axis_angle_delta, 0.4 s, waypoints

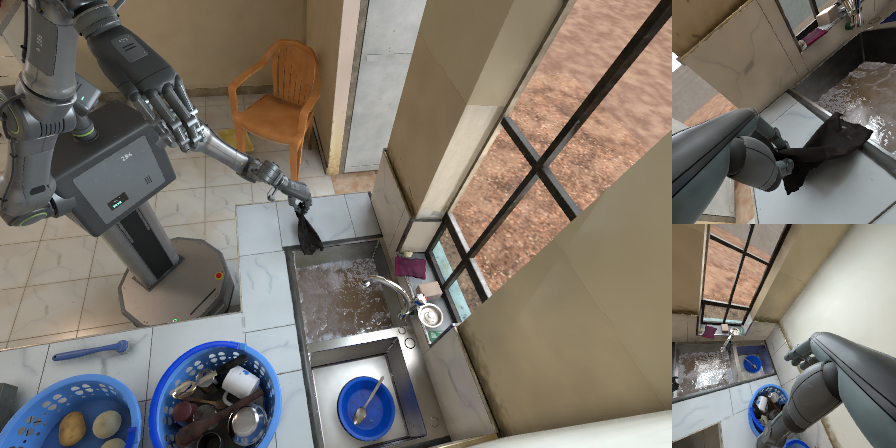R 591 -19 1659, 0 0 -100, 100 0 0, 114, tips 18 -13 147, 25 124 148, 5 125 149, -15 125 145, -33 123 122. L 557 429 891, 6 2 -100, -80 -59 -6, 0, tips 21 -54 144, 26 -70 150, 5 -62 147, -15 -60 145, -32 -63 130. Camera 1111 -315 2103, -26 52 -81, 83 55 8

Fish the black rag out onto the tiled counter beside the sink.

right position: 0.0 0.0 0.0; rotation: -0.17 0.92 -0.36 0.1
left position: -4.0 2.5 -3.8; rotation: -0.22 0.57 0.79 3.5; thumb: 0.2 -2.4 -1.2; index: -0.3 2.3 -0.9; middle: 0.0 0.5 -0.3; little: 0.0 0.0 0.0
